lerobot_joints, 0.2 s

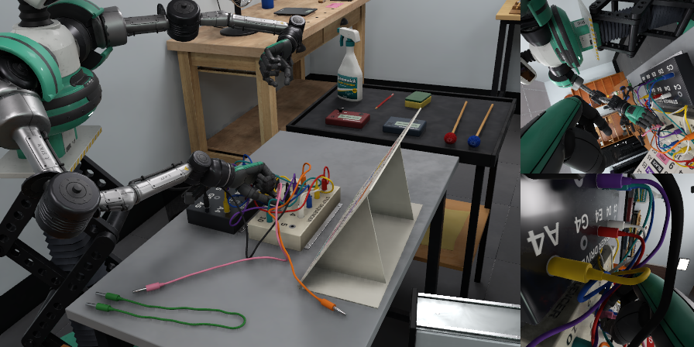R joints 43 45 -72 106 -1 -37 -1, 536 -92 872, 76 -25 -60, 31 95 0, 0, tips 8 37 124, 16 58 126, 6 45 63, -10 43 56, -22 41 51. L joints 95 30 -120 29 0 110 -6, 559 202 1076, 27 -86 -43, 95 30 -1, 8, tips 15 -30 124, 15 -63 125, 6 -43 74, -10 -40 66, -22 -39 59. Torso joints 315. Base. Camera 581 -1249 1550, -6 89 -46, 100 3 -7
{"right_j1.pos": 42.8, "right_j2.pos": 44.8, "right_j3.pos": -71.6, "right_j4.pos": 106.0, "right_j5.pos": -1.3, "right_j6.pos": -36.9, "right_j7.pos": -1.4, "right_grip.pos": 0, "right_thumb_x.pos": 7.9, "right_thumb_y.pos": 37.0, "right_thumb_z.pos": 123.5, "right_index_x.pos": 15.8, "right_index_y.pos": 58.0, "right_index_z.pos": 125.6, "right_middle_x.pos": 6.4, "right_middle_y.pos": 44.7, "right_middle_z.pos": 62.8, "right_ring_x.pos": -10.0, "right_ring_y.pos": 43.1, "right_ring_z.pos": 55.7, "right_little_x.pos": -21.6, "right_little_y.pos": 41.3, "right_little_z.pos": 51.4, "left_j1.pos": 95.0, "left_j2.pos": 30.0, "left_j3.pos": -120.5, "left_j4.pos": 29.3, "left_j5.pos": 0.3, "left_j6.pos": 110.0, "left_j7.pos": -5.6, "left_grip.pos": 9, "left_thumb_x.pos": 15.3, "left_thumb_y.pos": -29.9, "left_thumb_z.pos": 124.1, "left_index_x.pos": 15.2, "left_index_y.pos": -63.3, "left_index_z.pos": 125.4, "left_middle_x.pos": 6.3, "left_middle_y.pos": -43.3, "left_middle_z.pos": 74.1, "left_ring_x.pos": -9.9, "left_ring_y.pos": -40.4, "left_ring_z.pos": 65.8, "left_little_x.pos": -21.5, "left_little_y.pos": -38.8, "left_little_z.pos": 59.4, "t1.pos": 315.1, "forward.pos": 0.0, "left.pos": 0.0, "turn_left.pos": 0.0}

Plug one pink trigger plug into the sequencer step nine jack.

{"right_j1.pos": 42.6, "right_j2.pos": 44.1, "right_j3.pos": -72.2, "right_j4.pos": 104.0, "right_j5.pos": -1.1, "right_j6.pos": -36.2, "right_j7.pos": -1.6, "right_grip.pos": 0, "right_thumb_x.pos": 19.7, "right_thumb_y.pos": 74.4, "right_thumb_z.pos": 104.2, "right_index_x.pos": 23.5, "right_index_y.pos": 19.9, "right_index_z.pos": 103.0, "right_middle_x.pos": 6.3, "right_middle_y.pos": 44.8, "right_middle_z.pos": 63.5, "right_ring_x.pos": -10.2, "right_ring_y.pos": 43.5, "right_ring_z.pos": 55.4, "right_little_x.pos": -21.2, "right_little_y.pos": 41.3, "right_little_z.pos": 51.4, "left_j1.pos": 94.2, "left_j2.pos": 28.6, "left_j3.pos": -120.3, "left_j4.pos": 26.4, "left_j5.pos": 0.6, "left_j6.pos": 111.3, "left_j7.pos": -5.5, "left_grip.pos": 9, "left_thumb_x.pos": 15.1, "left_thumb_y.pos": -29.4, "left_thumb_z.pos": 124.5, "left_index_x.pos": 15.2, "left_index_y.pos": -63.1, "left_index_z.pos": 125.9, "left_middle_x.pos": 6.2, "left_middle_y.pos": -43.4, "left_middle_z.pos": 74.0, "left_ring_x.pos": -9.9, "left_ring_y.pos": -40.3, "left_ring_z.pos": 65.2, "left_little_x.pos": -21.0, "left_little_y.pos": -39.5, "left_little_z.pos": 58.8, "t1.pos": 314.4, "forward.pos": 0.2, "left.pos": 0.0, "turn_left.pos": 0.0}
